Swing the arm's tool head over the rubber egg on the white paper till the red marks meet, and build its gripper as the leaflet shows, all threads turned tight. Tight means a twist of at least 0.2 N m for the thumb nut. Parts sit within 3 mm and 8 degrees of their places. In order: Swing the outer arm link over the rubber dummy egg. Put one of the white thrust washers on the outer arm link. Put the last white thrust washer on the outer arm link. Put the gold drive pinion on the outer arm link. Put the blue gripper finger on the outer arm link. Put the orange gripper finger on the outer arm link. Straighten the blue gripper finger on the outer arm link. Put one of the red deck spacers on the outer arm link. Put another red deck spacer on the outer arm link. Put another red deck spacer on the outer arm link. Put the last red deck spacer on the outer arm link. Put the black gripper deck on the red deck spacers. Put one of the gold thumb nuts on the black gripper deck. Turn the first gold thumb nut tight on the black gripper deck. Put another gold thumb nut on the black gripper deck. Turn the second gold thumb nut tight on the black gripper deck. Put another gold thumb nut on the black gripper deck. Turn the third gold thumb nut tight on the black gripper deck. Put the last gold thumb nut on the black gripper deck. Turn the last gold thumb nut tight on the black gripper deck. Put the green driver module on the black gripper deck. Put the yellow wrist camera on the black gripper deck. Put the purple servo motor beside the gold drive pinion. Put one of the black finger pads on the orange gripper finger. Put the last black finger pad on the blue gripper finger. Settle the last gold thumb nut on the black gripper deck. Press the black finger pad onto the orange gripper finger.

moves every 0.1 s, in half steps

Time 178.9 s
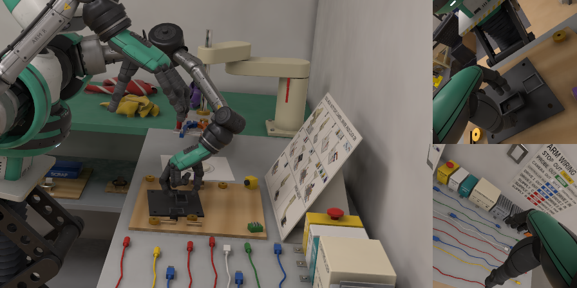C518 R481582540500600500600500494096t515488623i521606624m504606625r487607622l472604602e401595536 L495668666501600500599499513042t515482624i524425626m507425625r490460566l479461559e477588728

L500518500
hold
hold
Lt500496500i500506500m500505500
hold
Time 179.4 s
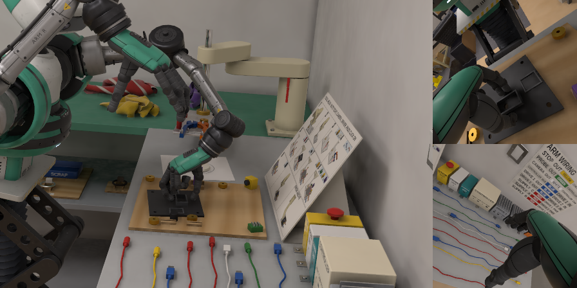C518 R481582540500600500600500494096t515488623i521606624m504606625r487607622l472604602e401595536 L495670666501600500599499513037t515480624i524428626m507427625r490460566l479461559e477589727

Lt500496500i500506500m500505500
Lt500496500i500506500m500505500
Lt500496500i500506500m500505500
Lt500496500i500501499m500505500
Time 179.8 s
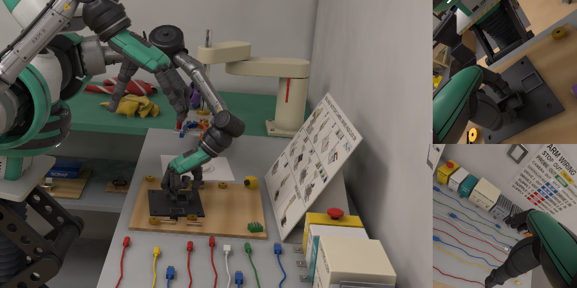C518 R481582540500600500600500494096t515488623i521606624m504606625r487607622l472604602e401595536 L495669666501600500599499513027t515476624i524434626m507433625r490460566l479461559e477589727

Lt500496500m500505500
Lt501495499i499506499m499503499
Lt502482495i499512497m499509496r500500498l500500498
Lt503471489i498518495m499514493r500500497
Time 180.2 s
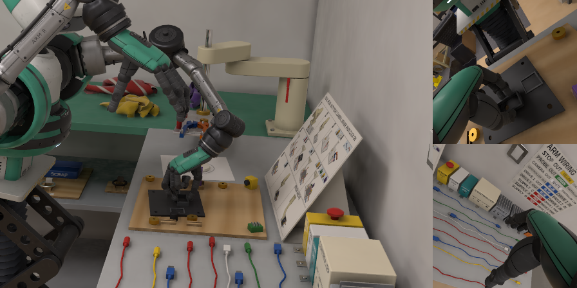C518 R481582540500600500600500494096t515488623i521606624m504606625r487607622l472604602e401595536 L495669666501600500599499513024t515474624i524435625m506435625r490460565l479461558e477589727

Lt503467487i498518494m499515493l500500497
Li497518494m499516493r500500497
Lr500500497l501499498
Li497519494l501499498
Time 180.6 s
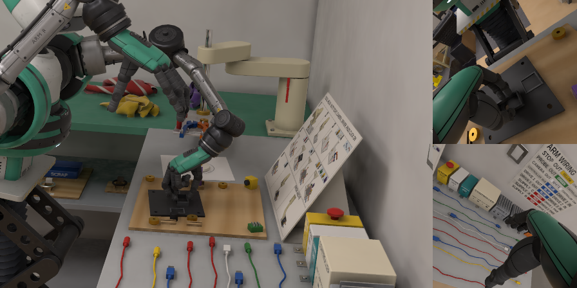C518 R481581540500600500600500494096t515488623i521606624m504606625r487607622l472604602e401595536 L495669666501600500599499513022t515472624i523435625m506435625r490460561l479460555e477589728

Lr500500497l501499498
R500494500 L498496499
R497480500e493480502 L498482499i497519493r500500497l500500498e497500510
R496462502e485456503 L500466500498500499500i497517494m500514495l500500498e494496513
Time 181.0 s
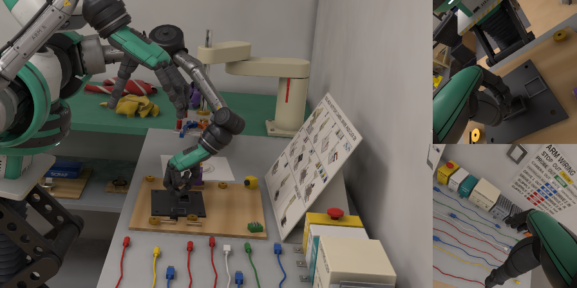C518 R481579540500600500600500494096t515488623i521606624m504606625r487607622l472604602e401593536 L495666666501600500599499513000t516453618i522447622m505447620r490460559l479460553e477589728

R496446502500500497500e480438502 L502450501t502486494i499510496r500499498e490484512
R496444502e482432503 L496444502t503487495m500506499l500499499e489480507
R497512500500500500500e494506498 L497512500t503486494i498512496m499507498r499499499e499494492
R500538500e511546496 Lt503484493i497512496m499508497r499499499l500499499e508514494
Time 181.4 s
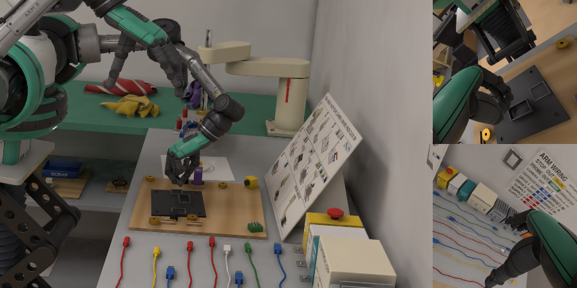C518 R479575541500600500600500494096t515488623i521606624m504606625r487607622l472604602e397584536 L494664666502600500599498513000t516453619i524448623m505449621r490459557l479459552e475585729

Re516538500 Li496513495m499508496l500499499
Lt503483492i497514494m500508496r500499499
Li497515494m500508496r500499499
L495498503t503483491i497515494r500499499
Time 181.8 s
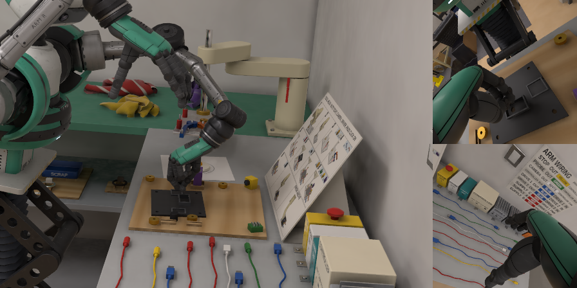C518 R481576540500600500600500494096t515488623i521606624m504606625r487607622l472604602e400589536 L495664666501600499599499513000t516450618i526451623m505452621r490458556l478458551e476588730

Lt499509506i498499502m501496505r500502510l501503509
R501496498 L501504498t499509506i498497502m502496504
R503488500e493482502 Lm502498504e498494493
R500476500e486466501 Lt500503501i498504498m501499500l500500502e495488490
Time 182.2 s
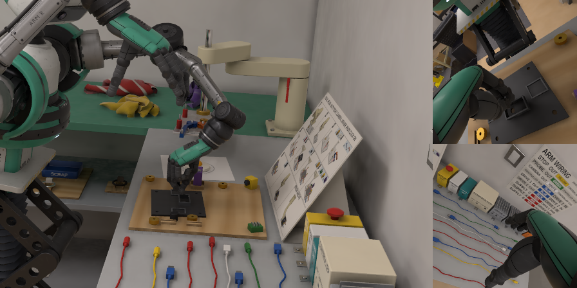C518 R481574540500600500600500493096t515488623i521606624m504606625r487607622l472604602e399587536 L496664666501600500599499513000t516452622i525447626m506451624r490460566l479461560e476588729

R496464502e482454503 Lt501490496i496511496m499506497r500500498l500500498e493482489
R496466502e485454503 Lt502479489i495517493m499511493r500500497e495484488
R497468500e485456503 Lt503477487i494518492m499512493r500500497l501500497e493486489
R503472500e485456503 L500498500r500500497l501499497e494486492
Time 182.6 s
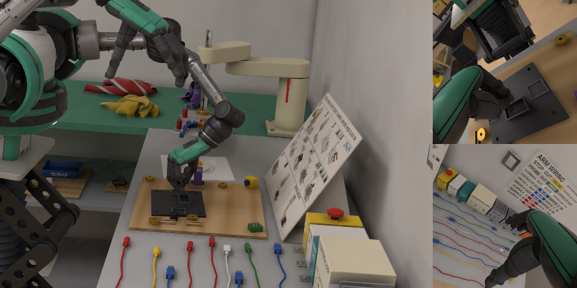C518 R480566540500600500600500493096t515488623i521606624m504606625r487607622l472604602e396577537 L495664666502600500599499513000t515449621i524450625m504453623r490460563l479461557e475584727

R504480501e485462503 Lr500500497e495488493
R503490500e487476502 Li494514493r500500497l500500498
Li494512494r500500497l500500498
Li494512494l500500498
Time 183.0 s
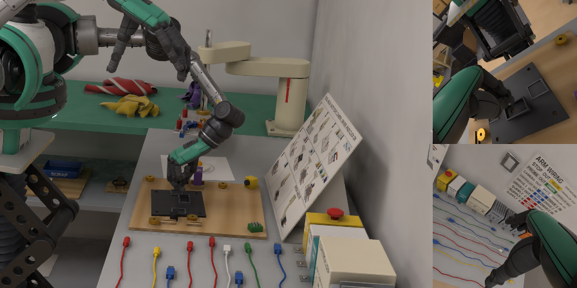C518 R480565540500600500600500494096t515488623i521606624m504606625r487607622l472604602e393572537 L495664666501600500599499513000t514447620i521451625m505454622r490460559l479460554e474583725

Li496514493r500499497l500499498
Li498515492l500499498
R500498500 Li495513493
Lt503486492i495510495m500507496
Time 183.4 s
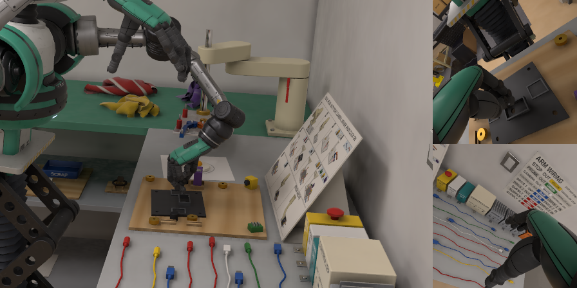C518 R480565540500600500600500493096t515488623i521606624m504606625r487607622l472604602e393572537 L495664666502600500599499513000t516445619i524453624m505455622r490459557l479459552e474583725

Lt501504500i500498500m501494501r500500502l500500502
Lt499527506i500480502m501478504r500501506l501501506
Lt499535506i502474502m501473504r500501505l500501505
Lt499535507i500477502m501475505
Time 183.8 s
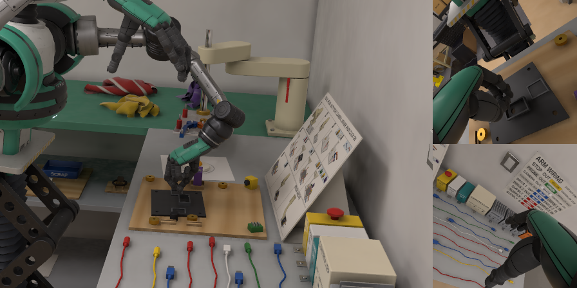C518 R480565540500600500600500493096t515488623i521606624m504606625r487607622l472604602e393572537 L495664666502600500599499513012t516463623i525434626m506438624r490460562l479460557e474583725

Li500485501r500500502l500500502
Lt499511500i499495499m500492501r500500502
Lr500500502l500500502
Lt500502500r500500502
